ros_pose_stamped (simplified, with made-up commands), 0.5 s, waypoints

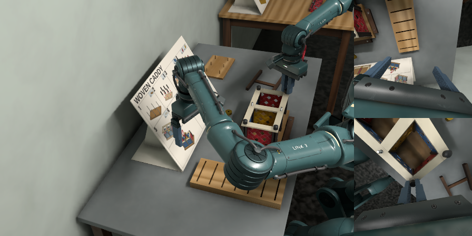R 383 -52 122, 0 0 -100, 99 -14 0, 13. L 417 398 214, 0 0 -100, 0 100 0, 110. Base. Camera -171 993 954, 57 -52 -63, -72 -69 -8
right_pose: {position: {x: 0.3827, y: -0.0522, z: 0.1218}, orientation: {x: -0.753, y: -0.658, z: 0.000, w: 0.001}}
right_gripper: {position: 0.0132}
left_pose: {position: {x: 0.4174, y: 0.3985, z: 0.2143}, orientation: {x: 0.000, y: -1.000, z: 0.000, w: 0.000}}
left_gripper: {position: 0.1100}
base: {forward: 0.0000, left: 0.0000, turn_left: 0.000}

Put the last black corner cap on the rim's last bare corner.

right_pose: {position: {x: 0.3827, y: -0.0522, z: 0.1174}, orientation: {x: -0.753, y: -0.658, z: -0.001, w: 0.000}}
right_gripper: {position: 0.0000}
left_pose: {position: {x: 0.4175, y: 0.3985, z: 0.2143}, orientation: {x: 0.000, y: -1.000, z: 0.000, w: 0.000}}
